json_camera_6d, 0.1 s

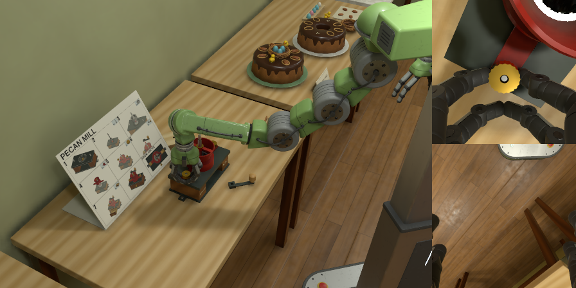R 732 -183 1779, -1 77 64, -97 14 -18, 126, tips 18 -74 147, 18 74 147, -18 74 147, -18 -74 147. L -103 117 1668, -1 73 68, 100 1 1, 23, tips 18 19 146, 18 -20 146, -18 -5 141, -18 5 141. Base. Camera 2078, 1 -77 -64
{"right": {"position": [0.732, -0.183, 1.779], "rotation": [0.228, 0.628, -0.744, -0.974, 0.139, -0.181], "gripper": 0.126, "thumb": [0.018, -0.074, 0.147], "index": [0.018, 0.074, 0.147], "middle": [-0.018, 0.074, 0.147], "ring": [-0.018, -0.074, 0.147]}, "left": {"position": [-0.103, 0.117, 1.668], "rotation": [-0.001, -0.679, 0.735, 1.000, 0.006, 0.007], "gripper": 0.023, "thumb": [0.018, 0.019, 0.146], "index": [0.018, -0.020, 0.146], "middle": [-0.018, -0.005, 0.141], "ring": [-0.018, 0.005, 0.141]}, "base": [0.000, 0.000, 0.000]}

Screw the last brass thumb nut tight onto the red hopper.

{"right": {"position": [0.732, -0.183, 1.778], "rotation": [0.228, 0.628, -0.744, -0.974, 0.139, -0.181], "gripper": 0.126, "thumb": [0.018, -0.074, 0.147], "index": [0.018, 0.074, 0.147], "middle": [-0.018, 0.074, 0.147], "ring": [-0.018, -0.074, 0.147]}, "left": {"position": [-0.105, 0.116, 1.667], "rotation": [0.077, -0.682, 0.728, 0.997, 0.062, -0.048], "gripper": 0.008, "thumb": [0.018, -0.004, 0.136], "index": [0.018, 0.013, 0.129], "middle": [-0.018, 0.012, 0.131], "ring": [-0.018, -0.012, 0.131]}, "base": [0.000, 0.000, 0.000]}
